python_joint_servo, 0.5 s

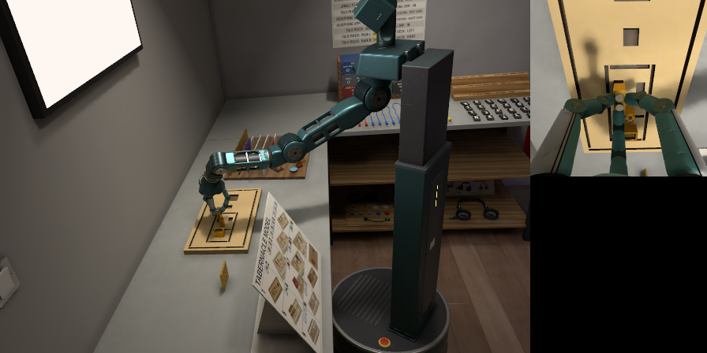R joints -53 60 38 -34 -74 -127, 500 453 69, 2 -5 -100, -100 -3 -1, 16, tips 0 -15 152, 16 9 152, -13 8 152. Torso joints 605. Base. Camera -633 1379 992, 60 -64 -48, -77 -63 -11
arm.servo_j([-0.929, 1.041, 0.666, -0.589, -1.294, -2.222])
arm.gripper.move(0.016)
arm.move_thumb(0.000, -0.015, 0.152)
arm.move_index(0.016, 0.009, 0.152)
arm.move_middle(-0.013, 0.008, 0.152)
torso.move(0.605)
base.move(0.000, 0.000, 0.000)

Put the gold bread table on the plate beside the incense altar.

arm.servo_j([-0.931, 1.033, 0.672, -0.597, -1.288, -2.212])
arm.gripper.move(0.001)
arm.move_thumb(0.001, -0.001, 0.145)
arm.move_index(0.001, -0.005, 0.142)
arm.move_middle(-0.002, 0.003, 0.146)
